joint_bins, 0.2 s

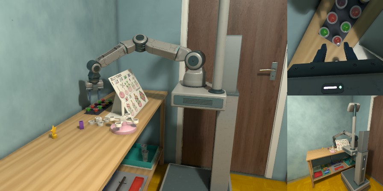R joints 8 72 54 72 -74 68 -72, 693 170 118, 16 -19 -97, -77 -64 0, 46. Torso joints 600. Base. Camera -35 1408 525, 28 -92 -27, -96 -29 0

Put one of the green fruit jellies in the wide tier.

141 127 125 131 135 124 131 107 128 128 128 128
